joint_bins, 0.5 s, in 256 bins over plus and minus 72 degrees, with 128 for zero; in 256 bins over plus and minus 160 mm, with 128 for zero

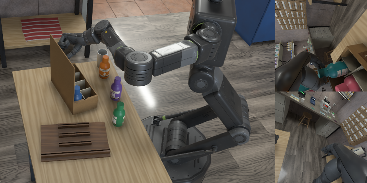R joints 118 19 -79 86 -102 96 -115, 517 -31 382, 0 0 -100, 100 0 0, 96, tips 15 -12 123, 21 106 124, 4 106 125, -13 107 122, -28 104 102. L joints 96 49 -102 109 29 -66 22, 589 251 146, 48 60 -64, -77 64 3, 21, tips 15 -28 124, 24 -65 125, 6 -65 125, -10 -43 56, -22 -42 51. Torso joints 274. Base. Camera 238 1414 1117, 1 -73 -68, -98 -14 14

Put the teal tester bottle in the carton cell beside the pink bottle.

128 128 128 128 128 128 128 255 128 128 128 128 128 128 128 128 128 128 128 128 128 128 128 123 128 124 126 120 132 135 17 128 129 128 128 128 128 128 129 127 128 128 128 128 128 128 127 128 128 128
